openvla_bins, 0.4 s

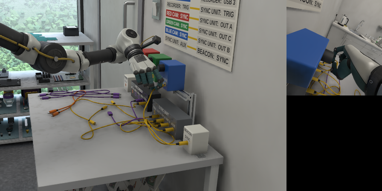R 38 -13 1136, 27 96 11, 26 3 -97, 0, tips 17 37 107, 25 50 108, 6 45 63, -10 43 56, -22 41 51. Base. Camera 494, 3 -95 -31

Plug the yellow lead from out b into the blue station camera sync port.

124 123 133 128 128 128 0 129 131 126 129 126 126 128 128 128 128 128 128 128 128 128 128 128 128
